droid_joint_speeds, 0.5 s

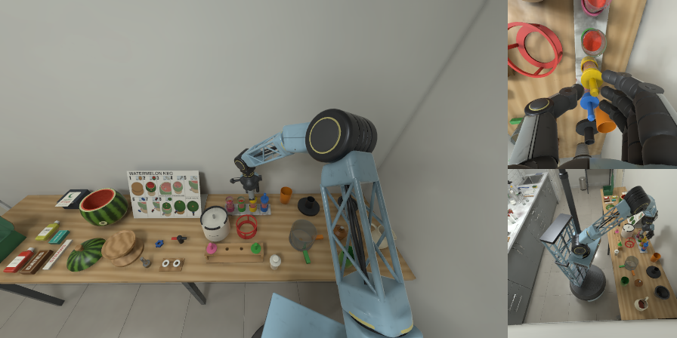R joints -24 47 29 93 -40 48 50, 620 485 169, 14 -6 -99, 91 40 11, 27, tips 0 -26 176, 30 24 178, 0 25 178, -30 24 178. Torso joints 573. Base. Head 22 41. Camera 18 235 933, 70 28 -66, 37 -93 0

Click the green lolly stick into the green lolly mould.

[0.01, -0.02, 0.02, 0.00, 0.01, 0.02, -0.01, 0.82, 0.000, 0.000, 0.000, 0.000, 0.000, 0.000, 0.000, 0.000, 0.000, 0.000, 0.000, 0.000, 0.001, 0.000, 0.000, 0.000, 0.00, 0.00]
